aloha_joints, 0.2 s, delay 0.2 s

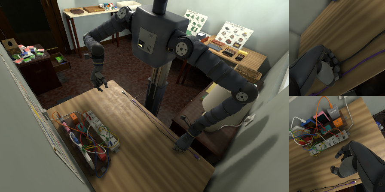R joints 38 45 -57 132 49 -81 134, 397 -51 266, -7 80 -59, 56 -46 -69, 15, tips 15 26 124, 15 68 125, 7 43 74, -10 40 66, -22 39 60. L joints 7 82 -91 98 -71 -33 152, 211 464 -5, 0 1 -100, -100 9 0, 0, tips 18 -35 105, 19 -56 107, 7 -44 73, -10 -40 65, -21 -39 59. Torso joints 886. Base. Camera 708 497 856, -56 -42 -72, -69 71 12
[0.127, 1.439, -1.595, 1.706, -1.235, -0.573, 2.644, 0.00, 0.018, -0.035, 0.105, 0.019, -0.056, 0.107, 0.007, -0.044, 0.073, -0.010, -0.040, 0.065, -0.021, -0.039, 0.059, 0.666, 0.780, -0.991, 2.306, 0.863, -1.406, 2.342, 0.15, 0.015, 0.026, 0.124, 0.015, 0.068, 0.125, 0.007, 0.043, 0.074, -0.010, 0.040, 0.066, -0.022, 0.039, 0.060, 0.886, 0.000, 0.000, 0.000]

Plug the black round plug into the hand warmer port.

[0.127, 1.439, -1.595, 1.706, -1.234, -0.573, 2.644, 0.00, 0.019, -0.040, 0.103, 0.020, -0.051, 0.105, 0.007, -0.044, 0.069, -0.010, -0.040, 0.060, -0.020, -0.040, 0.054, 0.666, 0.779, -0.991, 2.306, 0.862, -1.406, 2.342, 0.16, 0.015, 0.025, 0.124, 0.015, 0.068, 0.125, 0.006, 0.043, 0.074, -0.010, 0.040, 0.066, -0.021, 0.039, 0.060, 0.886, 0.000, 0.000, 0.000]
